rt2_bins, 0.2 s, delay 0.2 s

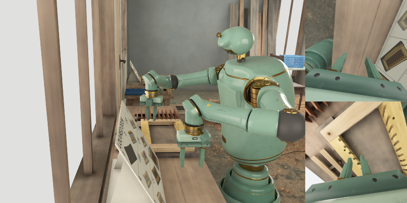R 519 -112 91, -1 1 -100, -94 33 1, 24. L 399 362 84, 0 0 -100, 100 1 0, 56. Base. Camera 598 1220 553, -6 -96 -27, -100 6 2

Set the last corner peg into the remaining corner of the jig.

0 150 96 129 128 127 128 199 128 128 128 128 128 128 126 128 128 128
